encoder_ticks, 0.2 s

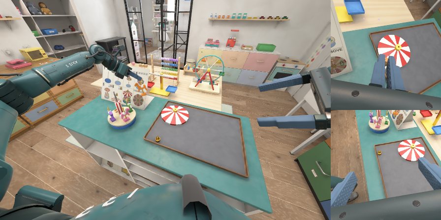R joints 67 81 -37 131 -61 62 -26, 364 -178 398, 35 73 -58, 94 -29 20, 110. L joints 89 52 -81 71 -64 57 -29, 643 267 295, 47 -59 -66, -68 -72 15, 5. Torso joints 382. Base. Camera 112 16 558, 74 14 -66, 19 -98 0
2809,2968,1630,3540,1354,2749,1751,110,3059,2644,1122,2853,1321,2694,1723,5,382,0,0,2048

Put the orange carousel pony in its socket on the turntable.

2809,2968,1630,3540,1354,2750,1751,110,3050,2690,1129,2836,1317,2682,1740,0,382,0,0,2048
